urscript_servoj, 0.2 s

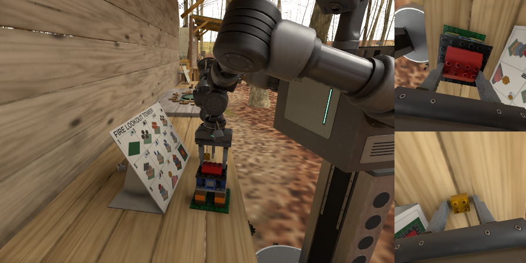R joints 98 55 -124 133 -66 -15 91, 355 -348 779, 0 0 -100, -95 31 0, 50. L joints 110 -9 -108 104 -65 14 91, 406 -54 894, 1 -1 -100, 93 -37 1, 63. Torso joints 660. Base. Camera 583 561 1237, -18 -92 -34, -98 19 1
servoj([1.7040, 0.9630, -2.1560, 2.3216, -1.1604, -0.2589, 1.5933]) # right
rq_move(140) # right
servoj([1.9278, -0.1630, -1.8805, 1.8098, -1.1283, 0.2496, 1.5955]) # left
rq_move(110) # left
set_torso([0.660])
set_base([0.000, 0.000, 0.0000])

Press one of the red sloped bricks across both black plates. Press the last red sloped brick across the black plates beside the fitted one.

servoj([1.7026, 0.9636, -2.1560, 2.3191, -1.1592, -0.2587, 1.5903]) # right
rq_move(233) # right
servoj([1.9252, -0.1654, -1.8820, 1.8094, -1.1275, 0.2472, 1.5971]) # left
rq_move(87) # left
set_base([0.000, 0.000, -0.0002])
